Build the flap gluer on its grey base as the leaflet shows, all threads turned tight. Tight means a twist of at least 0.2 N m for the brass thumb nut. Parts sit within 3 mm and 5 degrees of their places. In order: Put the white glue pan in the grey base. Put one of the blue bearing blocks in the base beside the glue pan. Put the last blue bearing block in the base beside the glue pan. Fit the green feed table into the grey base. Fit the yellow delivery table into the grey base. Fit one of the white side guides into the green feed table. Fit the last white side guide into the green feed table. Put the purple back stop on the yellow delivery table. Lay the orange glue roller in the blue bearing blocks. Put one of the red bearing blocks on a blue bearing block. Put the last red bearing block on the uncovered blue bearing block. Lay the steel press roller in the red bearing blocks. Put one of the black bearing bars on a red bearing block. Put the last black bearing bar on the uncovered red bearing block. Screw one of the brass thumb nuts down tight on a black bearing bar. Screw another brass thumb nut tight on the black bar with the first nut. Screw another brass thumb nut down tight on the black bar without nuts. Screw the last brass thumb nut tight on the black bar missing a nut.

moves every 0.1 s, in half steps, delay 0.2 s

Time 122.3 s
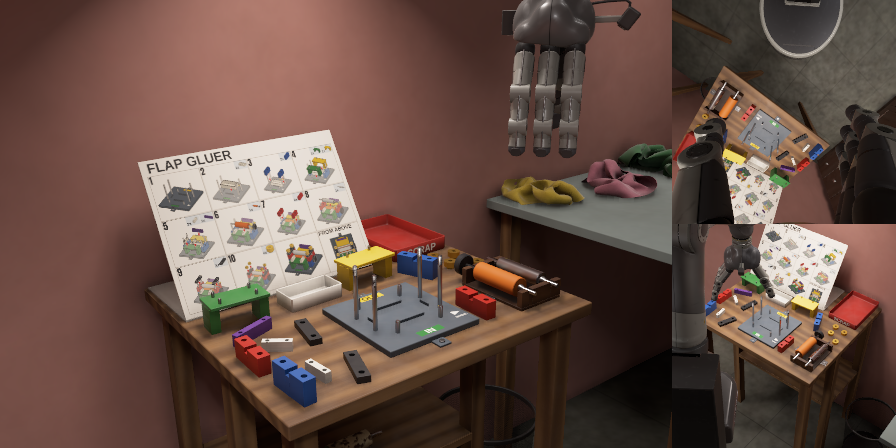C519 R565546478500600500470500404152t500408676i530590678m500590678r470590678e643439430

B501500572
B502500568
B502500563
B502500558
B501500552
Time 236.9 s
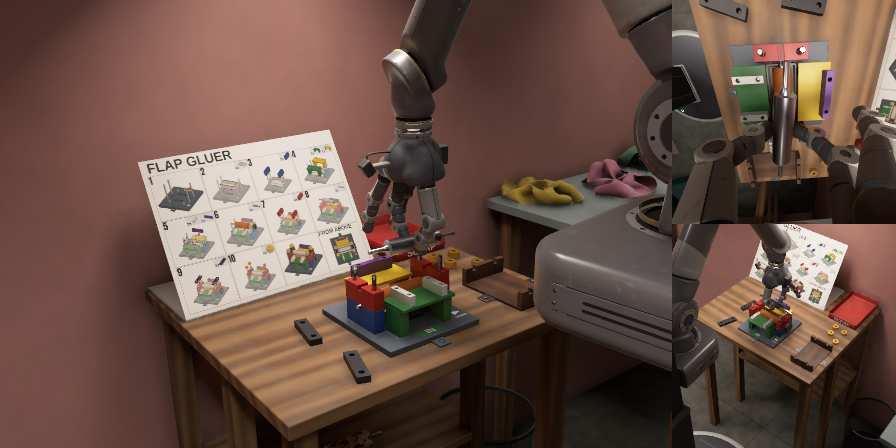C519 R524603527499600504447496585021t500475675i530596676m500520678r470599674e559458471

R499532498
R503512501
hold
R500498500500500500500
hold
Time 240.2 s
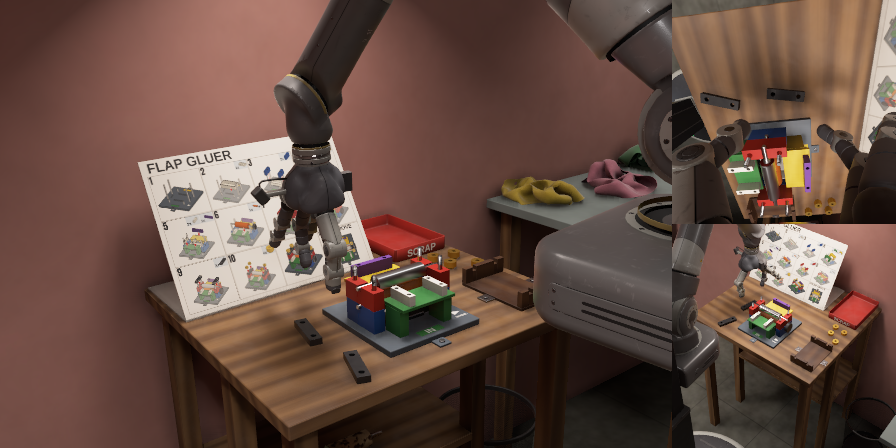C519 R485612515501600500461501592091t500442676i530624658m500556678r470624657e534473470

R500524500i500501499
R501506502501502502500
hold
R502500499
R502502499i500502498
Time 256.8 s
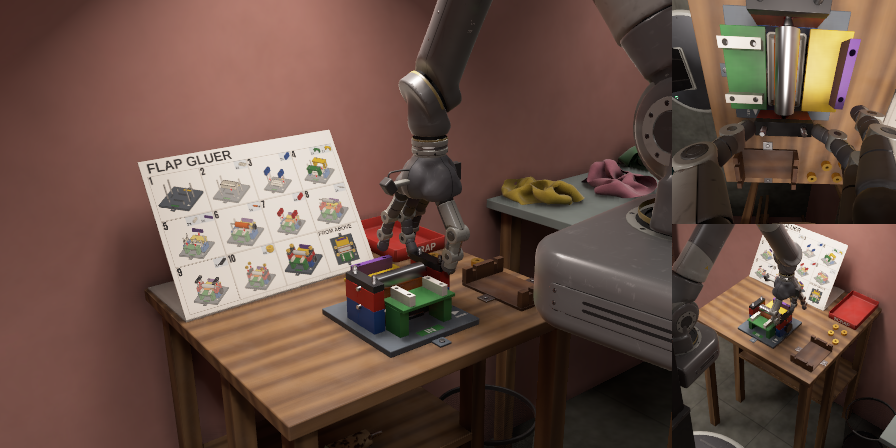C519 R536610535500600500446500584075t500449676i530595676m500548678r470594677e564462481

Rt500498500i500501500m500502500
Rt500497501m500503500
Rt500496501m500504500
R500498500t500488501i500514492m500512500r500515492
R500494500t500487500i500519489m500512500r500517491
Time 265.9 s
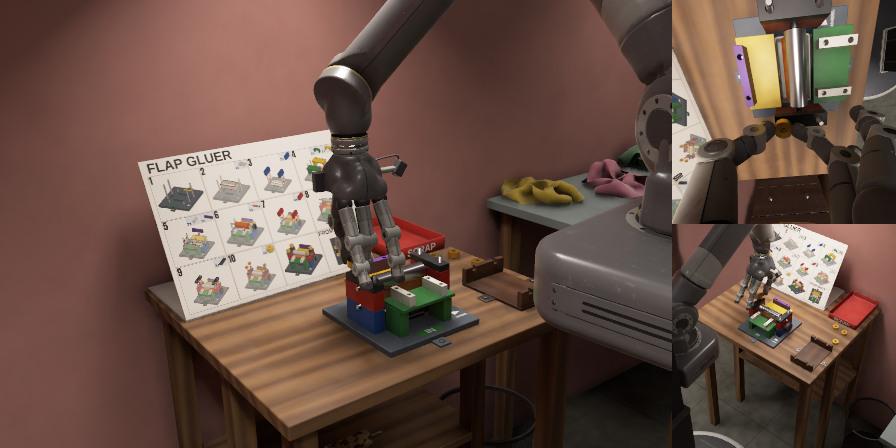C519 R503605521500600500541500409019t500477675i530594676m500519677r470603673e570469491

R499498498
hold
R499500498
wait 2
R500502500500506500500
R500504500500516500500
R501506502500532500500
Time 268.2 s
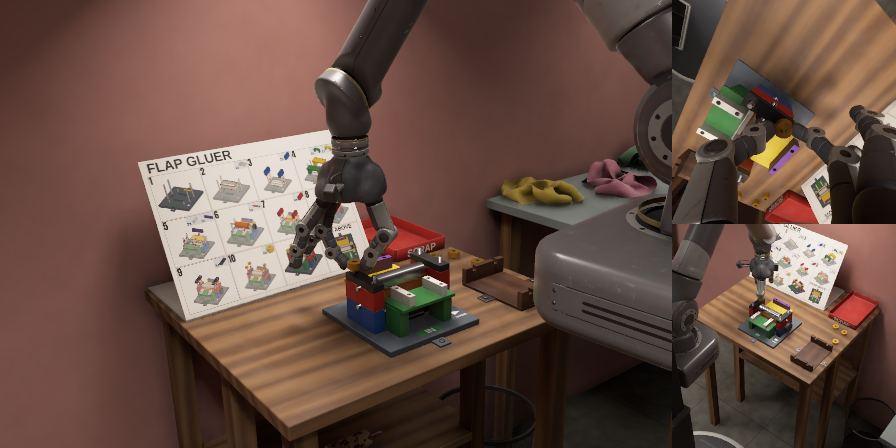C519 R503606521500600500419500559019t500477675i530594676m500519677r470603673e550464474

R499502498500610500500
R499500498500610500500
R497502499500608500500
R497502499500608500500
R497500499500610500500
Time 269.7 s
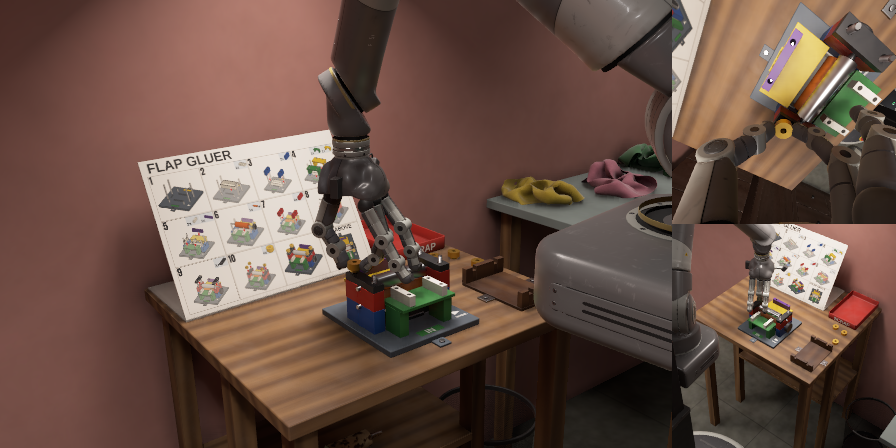C519 R503606521500600500570500429019t500477675i530594676m500519677r470603673e523473448

R502500504500606500500
R504502503500594500500e454552457
R503502501502580499500e441574446
R501500502502548499500e457558459
hold
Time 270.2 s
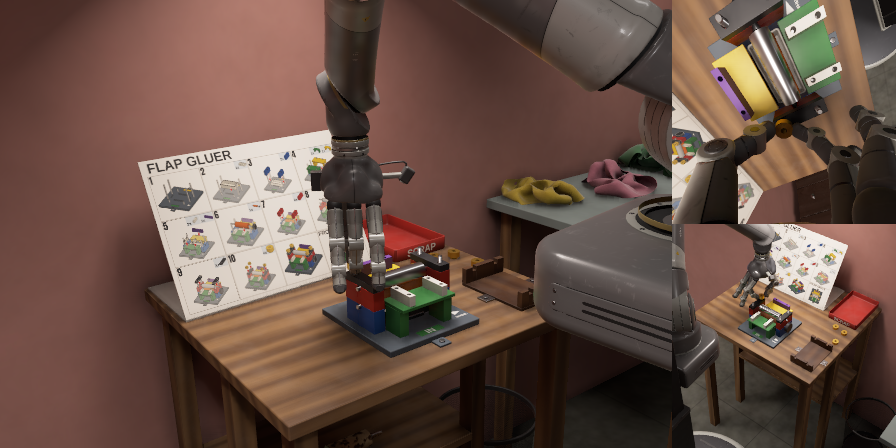C519 R503606521500600499490499401019t500477675i530594676m500519678r470603673e510487436

hold
hold
R501500502500496500500t500508497m500486495r500504497e496506497
R501500502500492500500t500503499m500495498r500502499e492512493
R501500502500478500500t500499500m500501500r500501500e494510494
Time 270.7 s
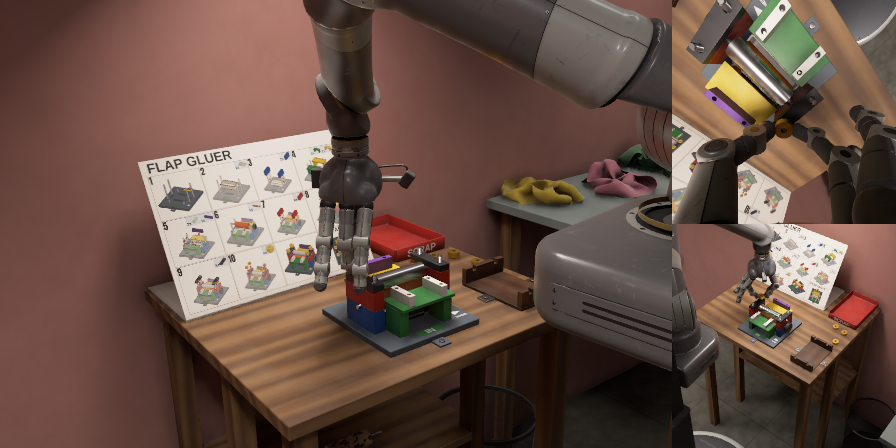C519 R503606521500600500476500403019t500477675i530594676m500519678r470603673e508490434

R500500500500458500500t500498500m500501500
R502500499500428500500t500497500m500502500
R502500499500402500500r500499500
R500500500500394500500t500498500i500504498m500502500r500502499
R500500500500396500500t500499500i500506498r500505497e538452536
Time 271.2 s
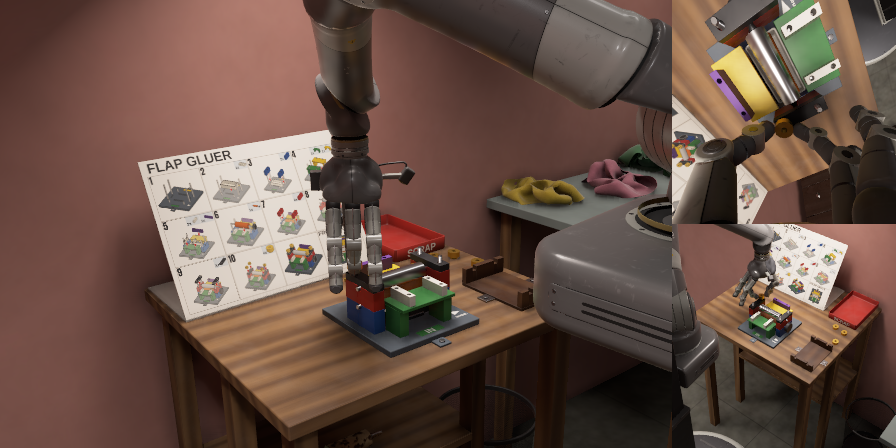C519 R503606521500600500520500402025t500475675i530594676m500523678r470603673e511485437

R500500500500396500500i500517491r500513492
R500498500500392500500i500519489m500501500r500509494
R500498500500390500500t500499500i500519488r500514489
R500498500500390500500i500512491
R500500500500390500500i500508494r500508493
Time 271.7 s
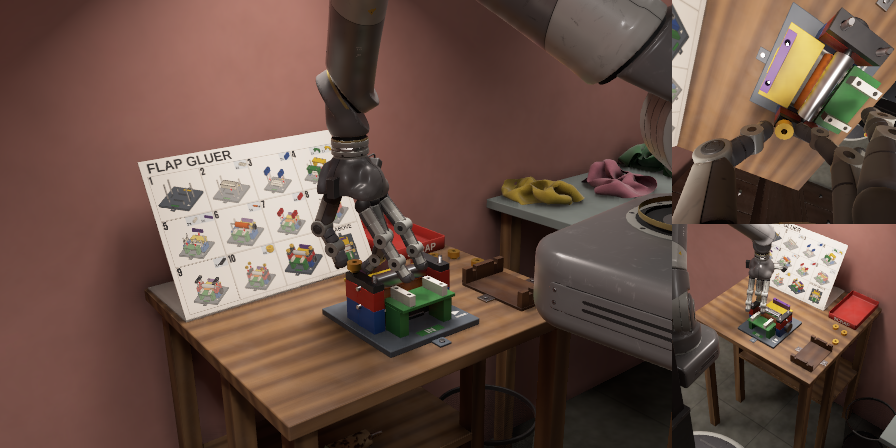C519 R503606521500600500595500468028t500474675i530613666m500525678r470613667e522474447

R502500499500390500500i500505496r500506495
R502500499498390501500
R500500500498390501500i500501499
R500500500500390500500
R500498500500390500500
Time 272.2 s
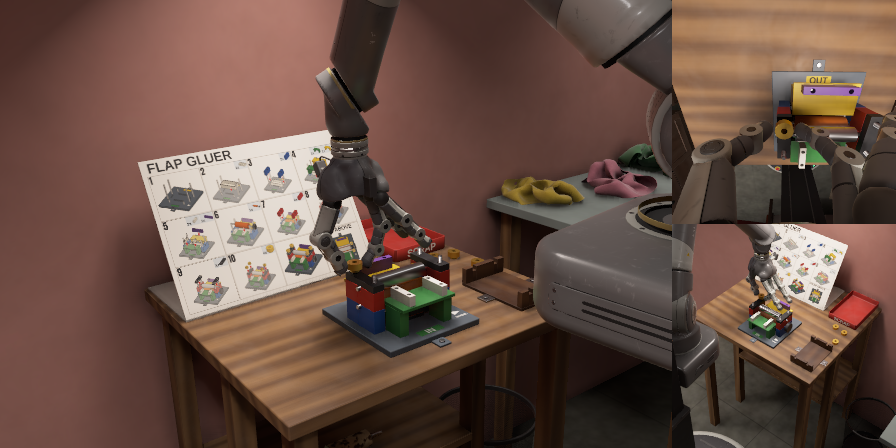C519 R503606521500600500573500568029t500473675i530625657m500525678r470625657e532468457

R500498500498390501500i500502498
R501500502498390501500
R502500499500390500500
R500500500500390500500i500503497
R500500500500390500500
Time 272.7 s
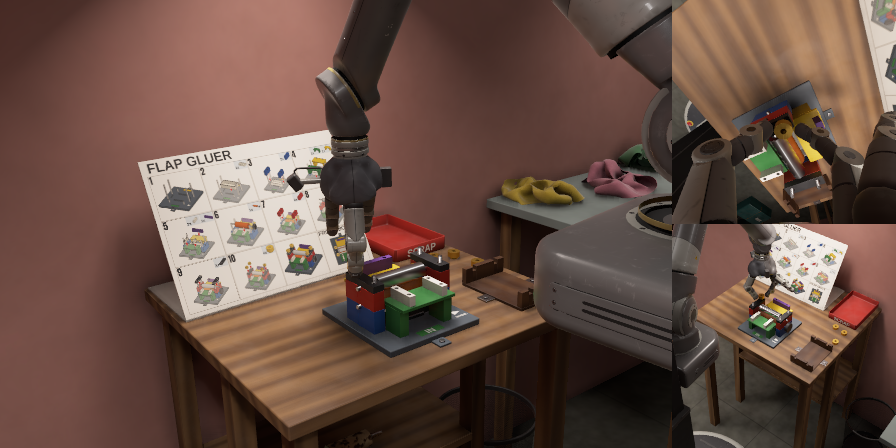C519 R503606521500600500464500593029t500473675i530623659m500525678r470625657e541465465

R501500502500390500500
R502500499500390500500
R501500497500390500500
R500500500500390500500
R501500502499390498500
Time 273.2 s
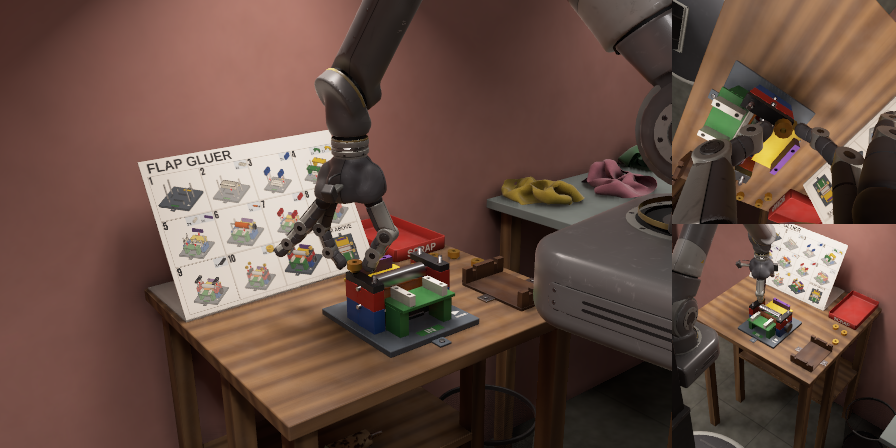C519 R503606521500600501403500523029t500473675i530622659m500525678r470625657e550464473

R500500500499390498500
R500500500498390501500
R500500500498390501500
R501500502500390500500
R500500500500390500500
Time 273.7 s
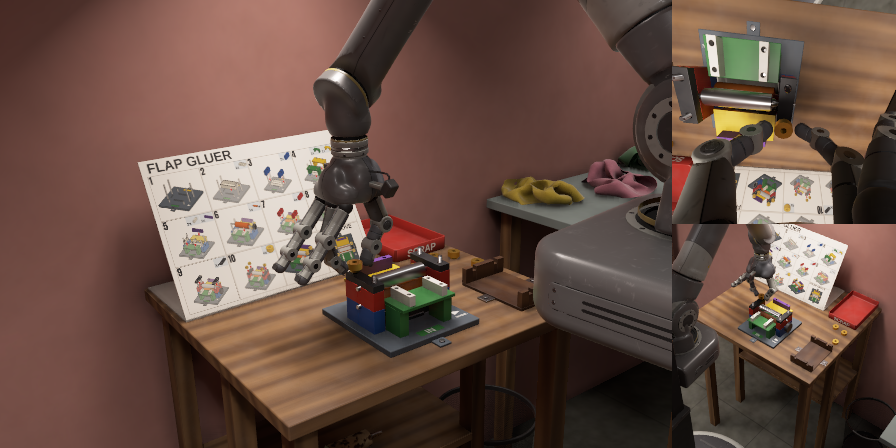C519 R503606521500600500434500425029t500473675i530622659m500525678r470625657e558465481

R500500500500392500500
R500500500500402500500
R500500500500418500500
R500500500500450500500
hold
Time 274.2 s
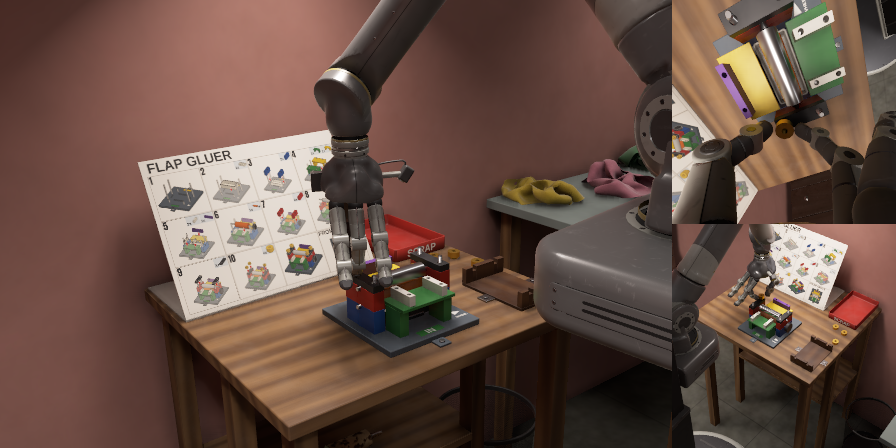C519 R503606521500600500528500404029t500473675i530622659m500525678r470625657e565468487

hold
R500500500500506500500t500501500i500502498m500497500
R500500500500512500500t500504500m500495500
R500500500500522500500m500495500
R499500498500532500500t500504501i500503497m500499500
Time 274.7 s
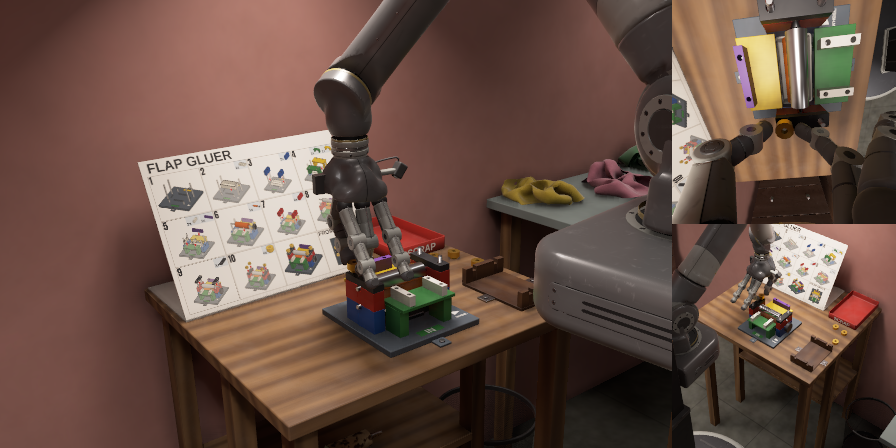C519 R503606521500600500539500408027t500473675i530622660m500524678r470625657e566468488

R499500498500550500500t500504501
R500500500500570500500t500502499m500495498
R500500500500590500500t500507497i500501499m500485495r500497503
R502500499500604500500t500512494i500497502m500477491r500493506e471490472
R500500500500610500500t500514495i500494505m500477491r500491508
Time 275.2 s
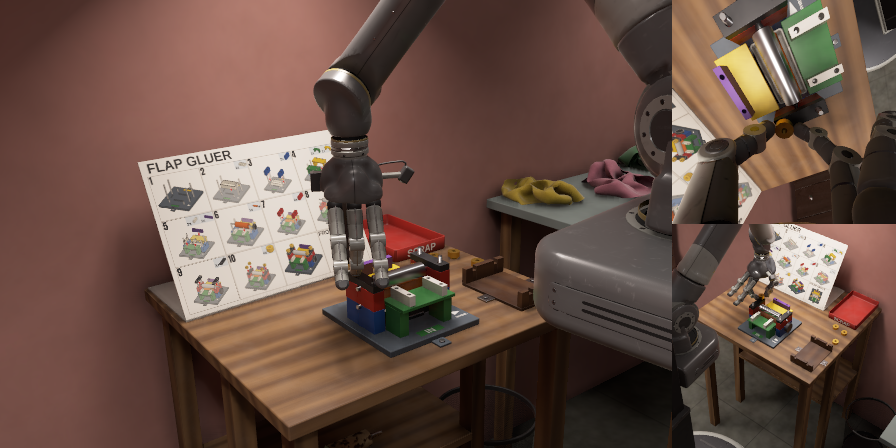C519 R503606521500600500491500400022t500476676i530621661m500521678r470625657e561466484

R500498500500612500500t500514495i500493505m500477491r500492506
R501498502500612500500i500495503m500478491r500492506
R501498502500614500500i500496503r500494504
R501498502500614500500i500493504r500498501
R501498502502614499500
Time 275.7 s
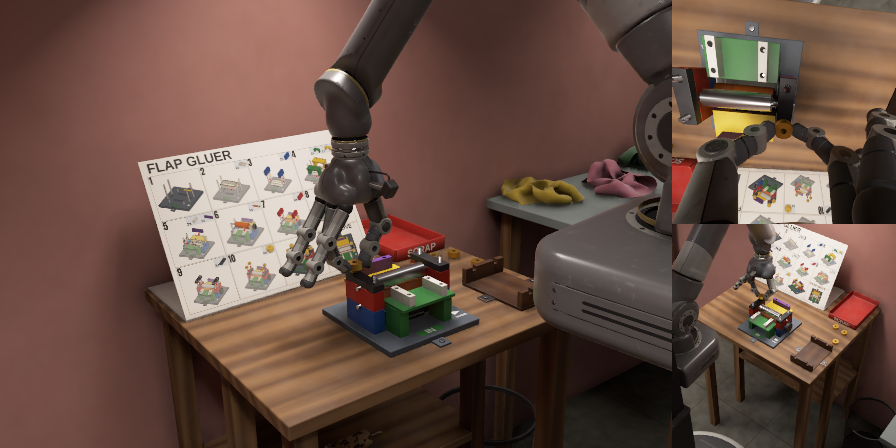C519 R503606521500600500408500461018t500478675i530610668m500519678r470609669e554464477

R502498499502612499500i500497502r500503498
R502498499500614500500i500495502
R500498500500614500500
R500500500500612500500
R500498500500614500500i500495502r500503498
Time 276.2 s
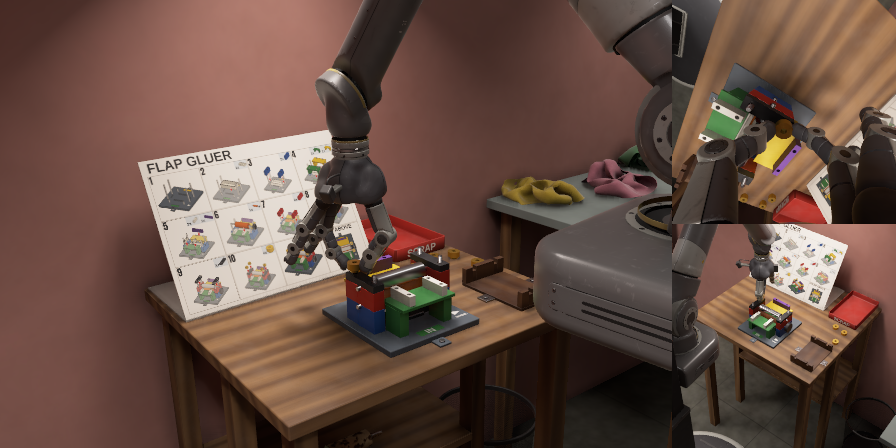C519 R503606521500600500424500565018t500478675i530602673m500519677r470605672e545464469

R500498500500614500500e462508464
R500500500500612500500
R499498498500612500500t500515494i500497501
R500498500500612500500
R500500500500614500500
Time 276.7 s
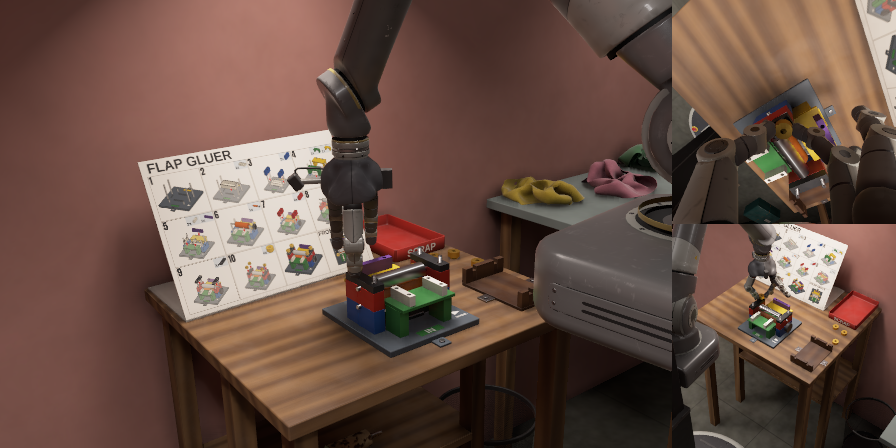C519 R503606521500600500524500597018t500477675i530596675m500519677r470605672e536466460

R499498498500614500500
R498498501500614500500
R498498501500614500500
R498498501500612500500
R498500501500612500500
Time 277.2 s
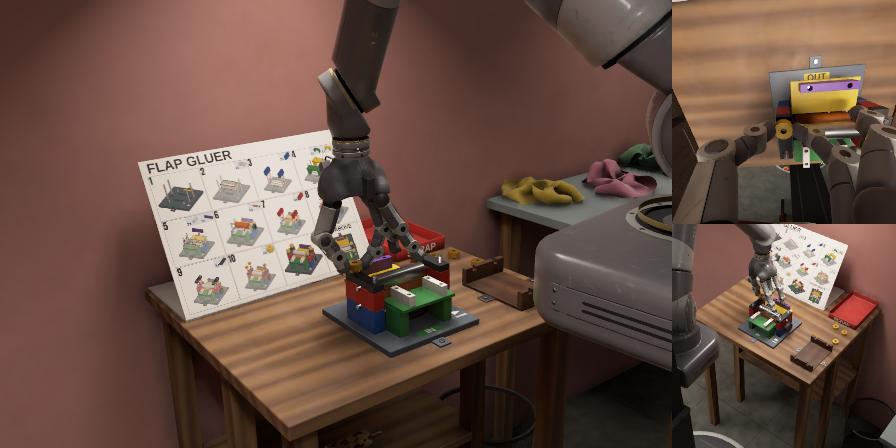C519 R503606521500600500598500522018t500478675i530594676m500519678r470605672e526471451

R498498501499612498500
R498498501499614498500
R500500500502614499500
R500498500502612499500
R501498502500610500500
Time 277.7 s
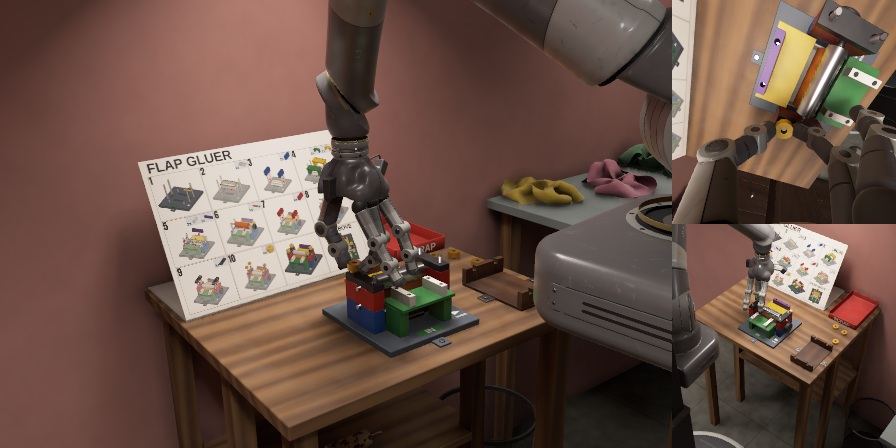C519 R503606521500600499564499423018t500478675i530594676m500520678r470605672e515481440

R501500502500600500500e465550469
R501500502500580500500e457568459
R500498500500546500500e469556469
hold
R501498502500502500500
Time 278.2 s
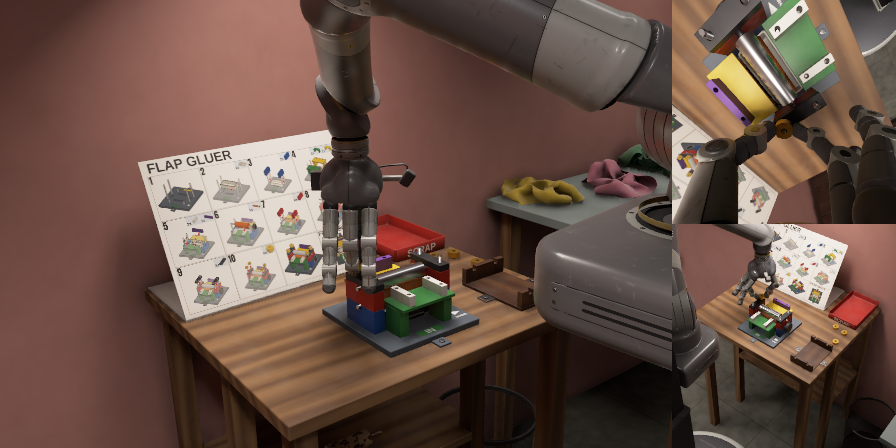C519 R503606521500600500479500402018t500478675i530594676m500519678r470605672e505496431

hold
R500498500
Rt500511496m500482493r500502499
R500498500500496500500t500504499m500493498r500501499e498504496
R500498500500492500500t500499500m500501500r500499500e494510494
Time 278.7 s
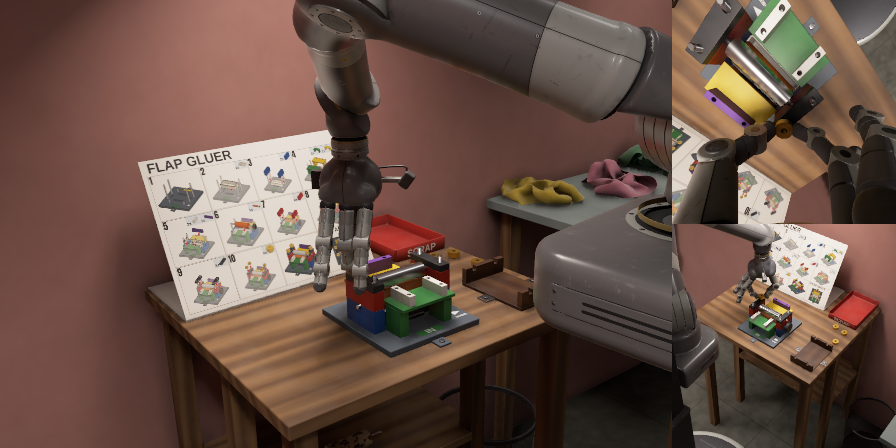C519 R503606521500600500476500403018t500478675i530594676m500519678r470605672e505497431

R500498500500478500500t500498500m500502500r500499500e494510494
R500500500500460500500t500497500m500503500r500498502
R502500499500430500500r500497502
R504500500500402500500t500498500i500502499m500502500r500499501
R503500501500390500500t500500499r500501499
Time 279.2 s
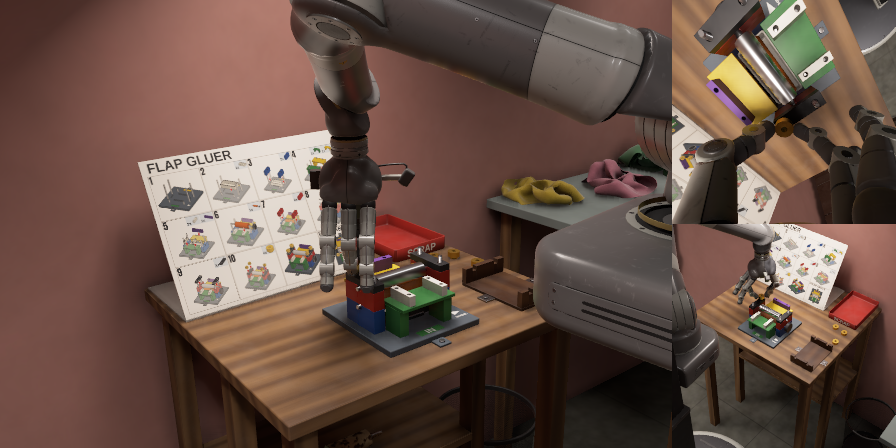C519 R503606521500600500499500400025t500475676i530594676m500523678r470604672e505495432

R500498500500390500500i500508496r500508495
R500498500500394500500t500499500i500515492m500501500r500514490
R502500499500396500500i500522487r500513491
R502500499500396500500i500518489r500510492e541454537
R500498500500392500500i500513491r500508493
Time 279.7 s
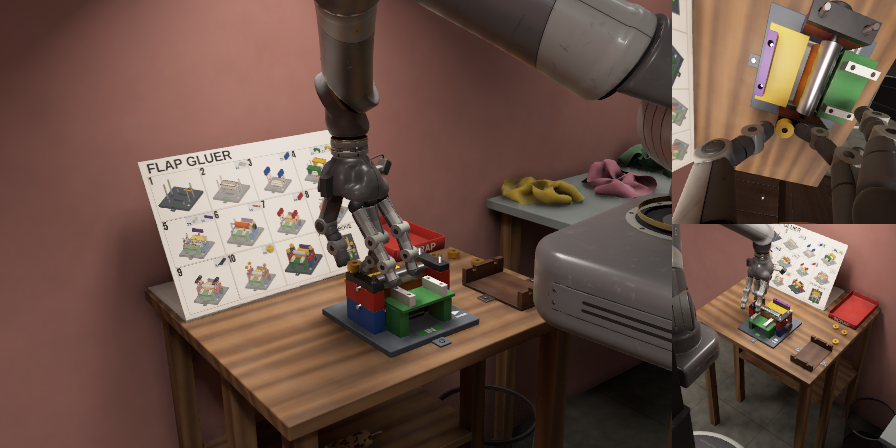C519 R503606521500600500586500448027t500474675i530606670m500525678r470613667e514482440

R500498500500390500500i500507494
R500500500500390500500
R500500500500390500500i500503497r500508493
R502498499498390501500i500503497
R502498499498390501500r500505496
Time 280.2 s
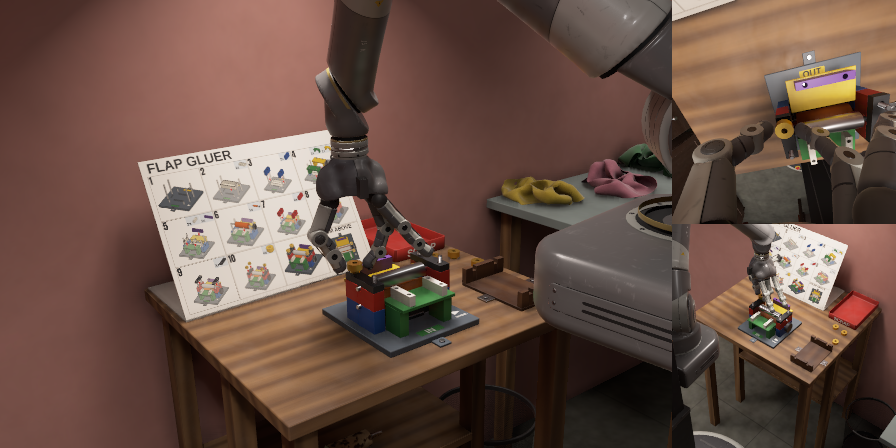C519 R503606521500600500587499550028t500473675i530621661m500525678r470618662e525471450

R500500500500390500500
R500500500500390500500i500503497
R500500500500390500500
R501500502500390500500i500503497
R503500501500390500500i500503497
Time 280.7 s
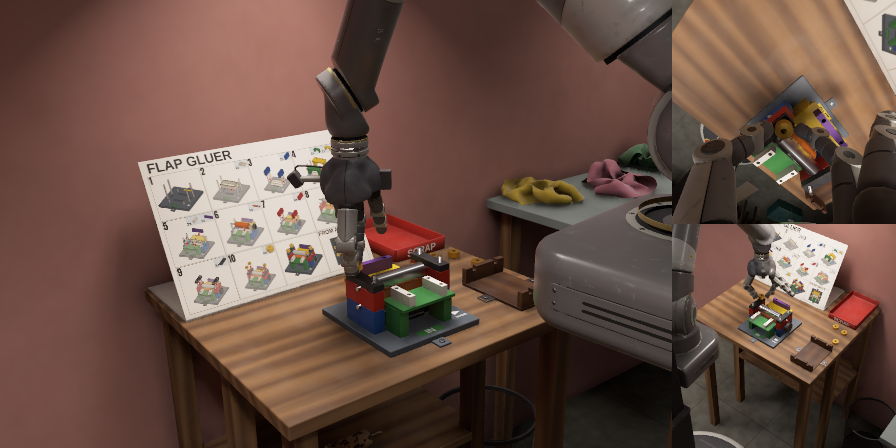C519 R503606521500600500497500600028t500473675i530620662m500525678r470624657e536466460

R500500500498390501500i500503497
R500498500498390501500i500503497e526496527
R500500500500390500500i500503497
R499500498500390500500
R502500499500390500500i500505496
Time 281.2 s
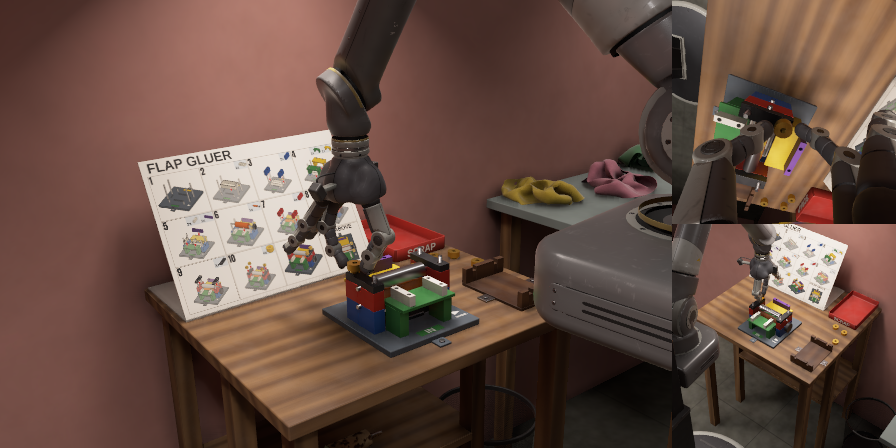C519 R503606521500600500411500545028t500473675i530617664m500525678r470624657e544464468

R503500501500390500500
R500500500500390500500i500506495
R498500501500390500500i500505496
R500500500500390500500i500504496
R502500499500390500500i500503497
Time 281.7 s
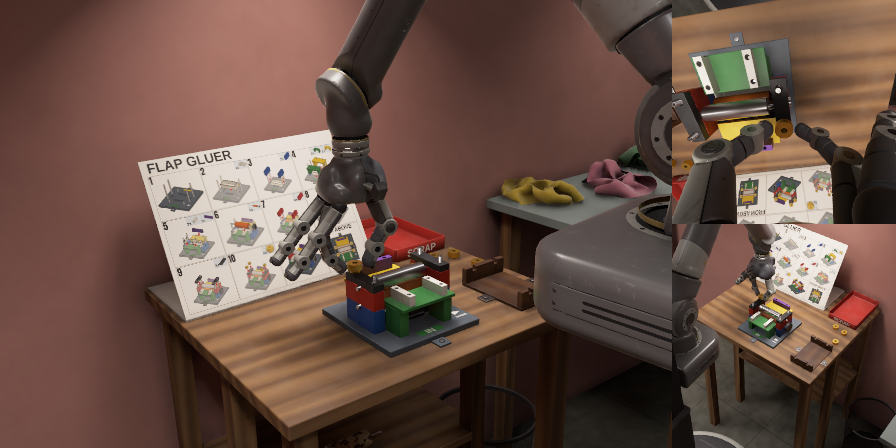C519 R503606521500600500418500442028t500473675i530621661m500525678r470624657e553464476

R500500500500390500500
R500500500500390500500
R500500500500402500500
R500500500500418500500
R500500500500448500500
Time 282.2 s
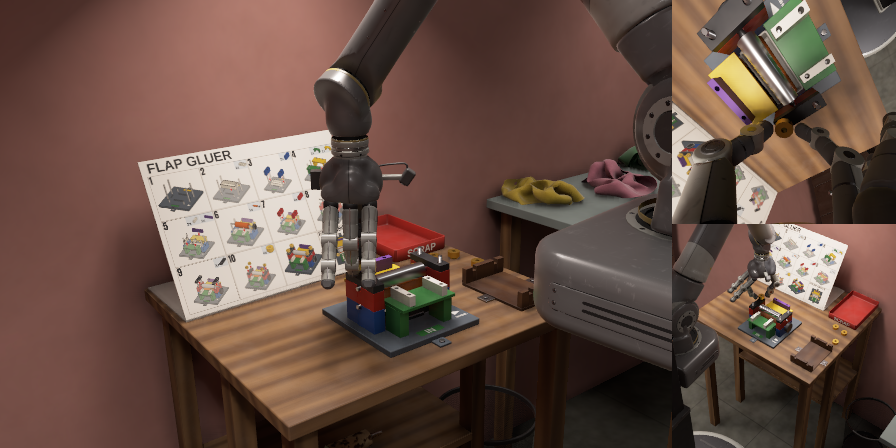C519 R503606521500600500511500401028t500473675i530624657m500525678r470624657e561466483

R500502500500480500500
hold
hold
R500498500500508500500t500501501m500498500
R500498500500514500500t500504501m500494500
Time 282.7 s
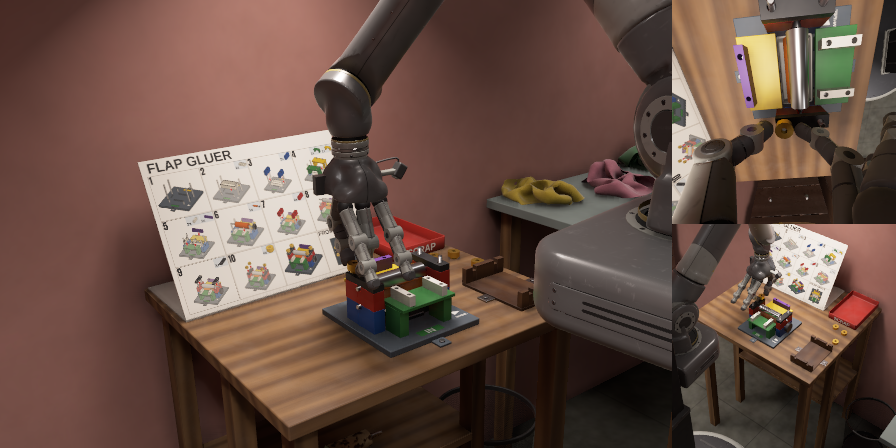C519 R503606521500600500542500409028t500473675i530624657m500525678r470624657e562467485

R500500500500520500500
R500502500500530500500t500506500m500494500e487498489
R501500502500550500500t500502499m500498499
R500500500500572500500t500506498i500498502m500489496r500498501
R500500500500592500500t500512495i500493506m500480492r500494505
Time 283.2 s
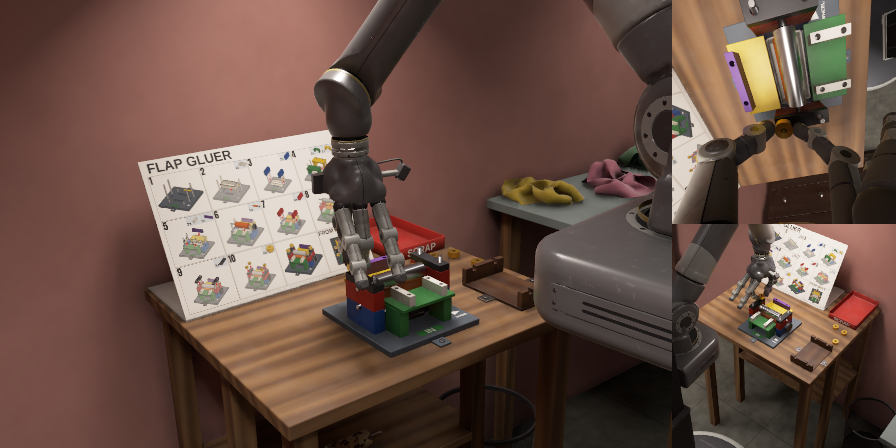C519 R503606521500600500522500402022t500477677i530624657m500522679r470624657e560466482

R500500500500606500500t500516494i500493506m500475489r500493506
R500500500500614500500t500515494i500492506r500492506
R500498500500614500500t500515494i500492506m500476490r500492506
R500498500500612500500i500492506r500492506
R500498500500614500500i500492505r500492505
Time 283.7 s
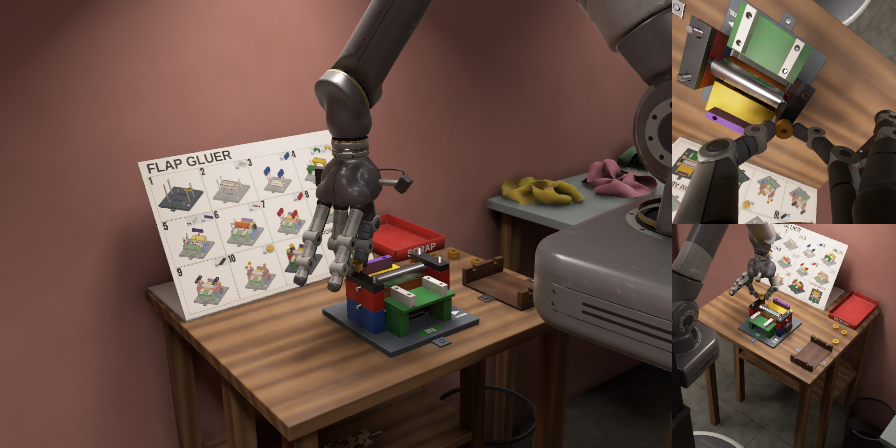C519 R503606521500600500432500427019t500478676i530616664m500520678r470615664e553465476

R500498500500614500500i500492505r500492505e464498467
R500498500500612500500i500492505r500492505
R500498500502612499500i500492505r500492505
R500498500500614500500
R500498500500614500500
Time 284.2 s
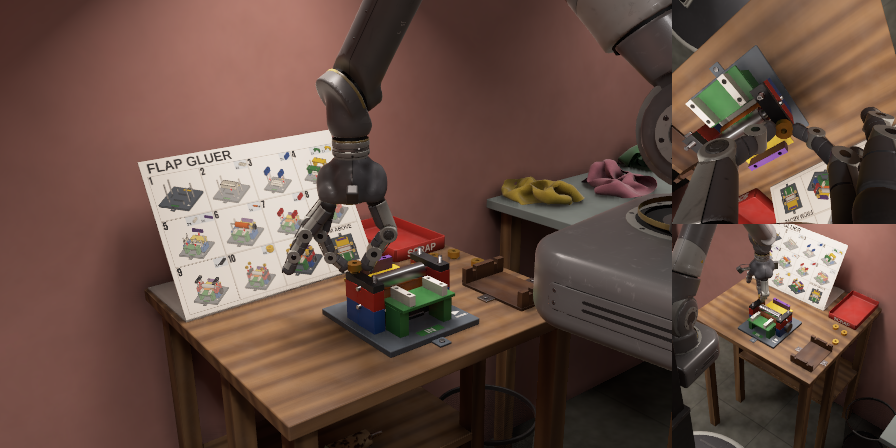C519 R503606521500600500404500528019t500478676i530604672m500520678r470604672e544464468

R500498500500612500500
R500498500500612500500
R500498500500614500500
R500498500499614498500
R500498500499612498500
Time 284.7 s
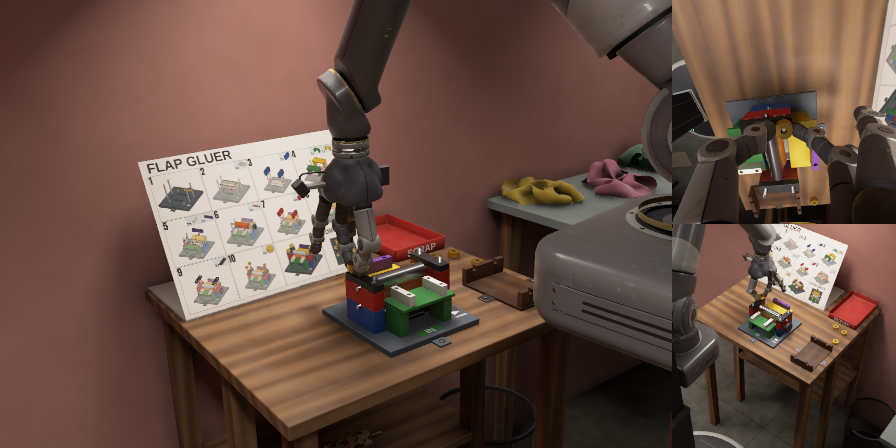C519 R503606521500600500482500598019t500478676i530599675m500520678r470599675e535466460

R500498500500614500500e460520460
R500498500502614499500
R500498500502614499500
R500498500500614500500
R500500500500612500500
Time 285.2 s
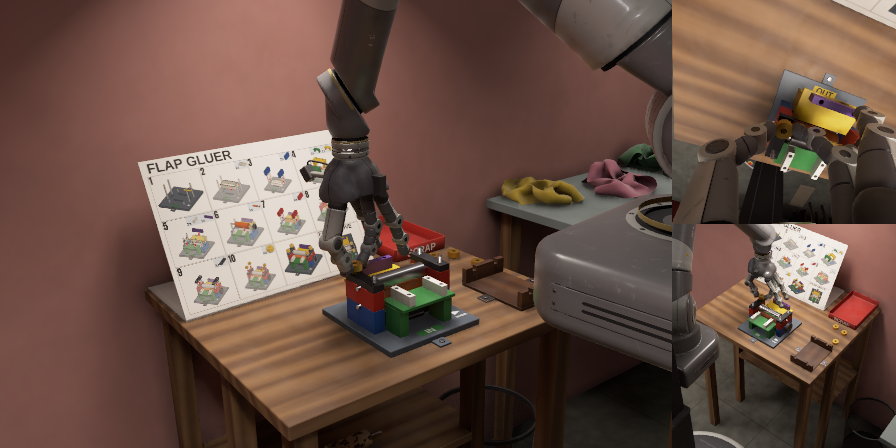C519 R503606521500600500580500560019t500478676i530599675m500520678r470599675e524472449

R500500500500612500500
R500498500500612500500
R500498500500614500500
R500498500502614499500
R500498500502614499500
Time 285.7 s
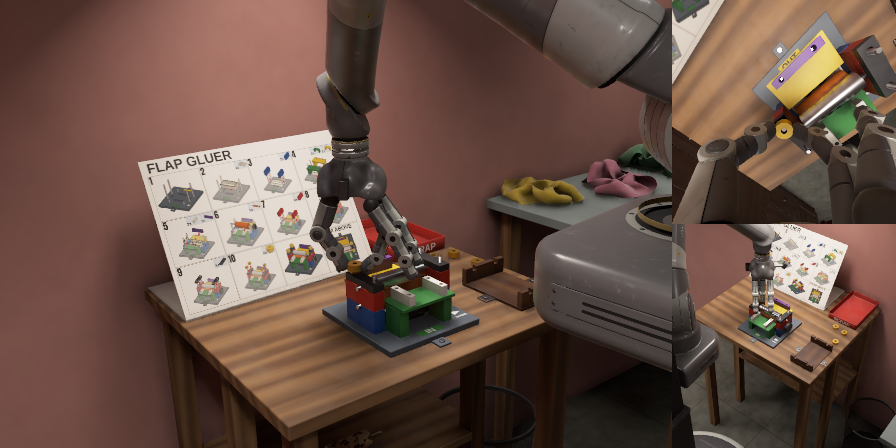C519 R503606521500600499590500456019t500478676i530599675m500520678r470599675e514482440

R500498500500614500500
R500498500500610500500
R500498500500596500500
R500498500500576500500
R500498500500544500500
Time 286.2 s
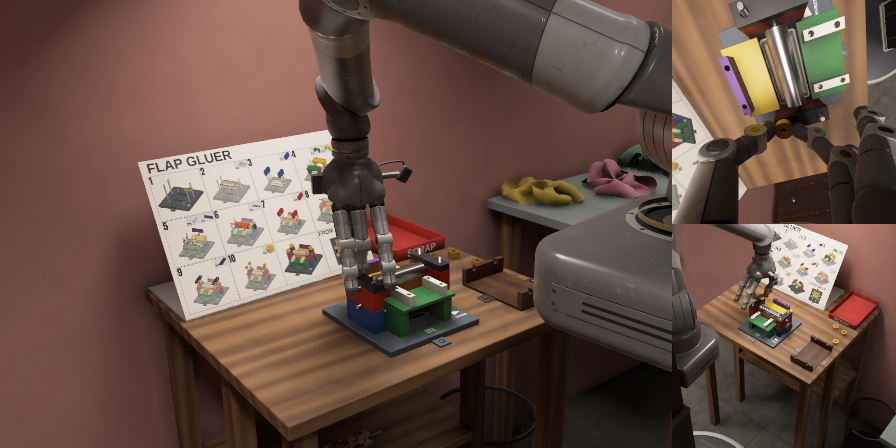C519 R503606521500600500504500400019t500478676i530599675m500520678r470599675e505496431

hold
hold
R500498500500496500500t500511496m500482493
R500498500500492500500t500504499m500494498
R500496500500478500500t500499500m500501500
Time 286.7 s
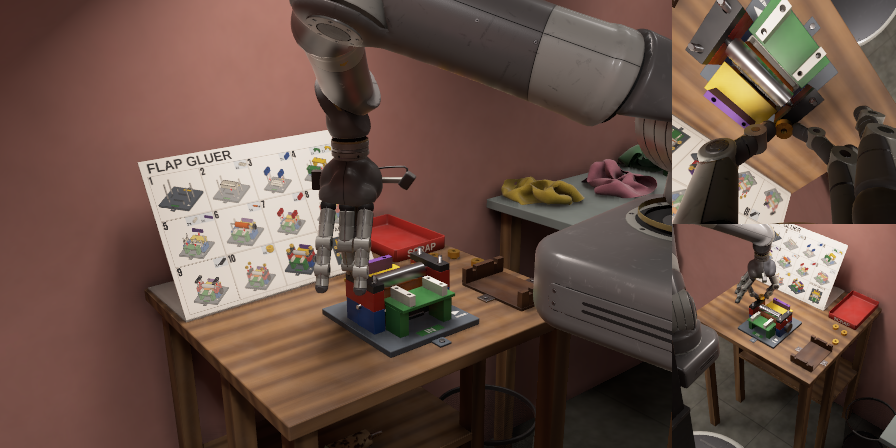C519 R503606521500600500476500403019t500478676i530599675m500520678r470599675e504498430

R500496500500458500500t500498500m500502500
R500498500500428500500t500497500m500503500
R500500500500402500500t500497500m500503500
R504498503500392500500t500497500
R503498501500390500500t500499500
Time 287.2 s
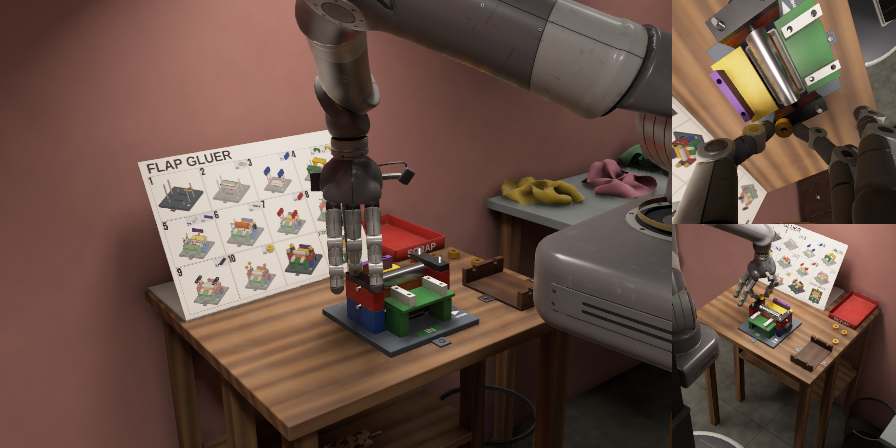C519 R503606521500600500521500402025t500475676i530599675m500523678r470599675e508490434

R500498500500388500500i500511494r500511494
R500500500500388500500i500518489r500518488
R500500500500390500500t500499500i500516489r500517488
R500498500500390500500r500508494
R500498500500390500500i500506495r500507495
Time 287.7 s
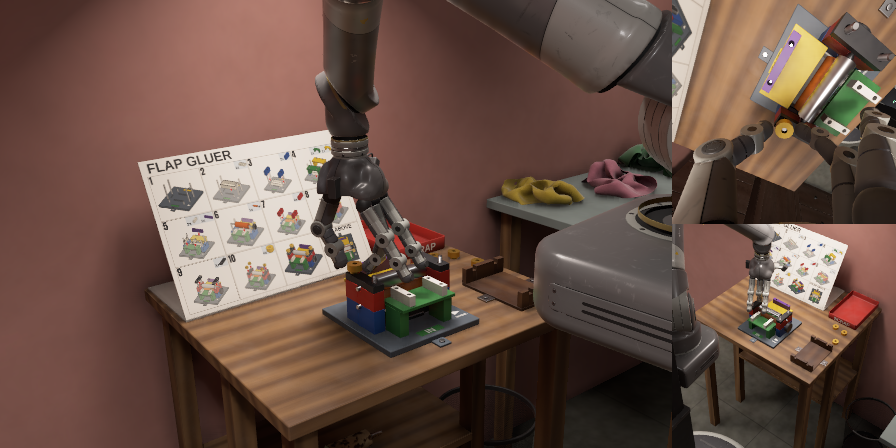C519 R503606521500600500596500472028t500473676i530612667m500525678r470611668e518478443

R500500500498390501500
R502500499498390501500i500505496r500505496
R500498500500390500500i500505496r500505496
R500498500500388500500i500505496r500505496e531482528
R500500500500390500500i500505496r500505495
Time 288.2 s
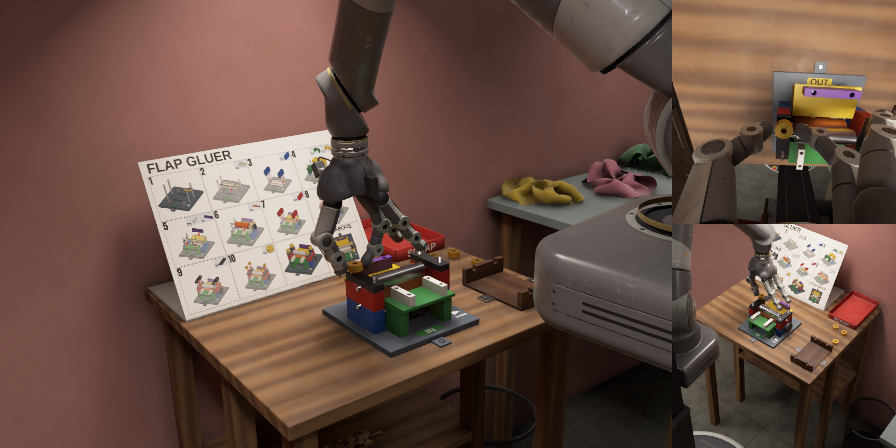C519 R503606521500600500570500571029t500472676i530617663m500525678r470619662e529470453

R502500499500390500500i500505495
R502500499498390501500r500504496
R500500500498390501500i500504496r500503497
R500500500500390500500r500503497
R500498500500390500500
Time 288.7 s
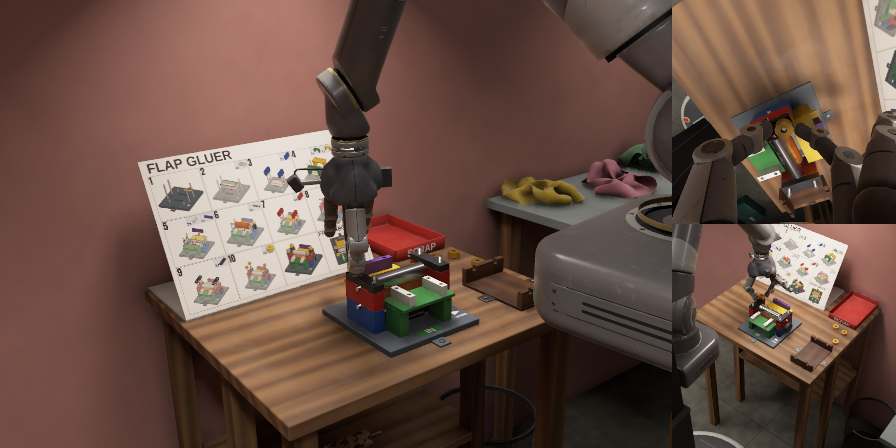C519 R503606521500600500470500595029t500472676i530621661m500525678r470620661e538466462

R500498500500390500500r500503497
R501500502500390500500r500503497
R502502499500390500500i500505496r500503497
R502500499500390500500r500507494
R500500500500390500500i500503497e522500524
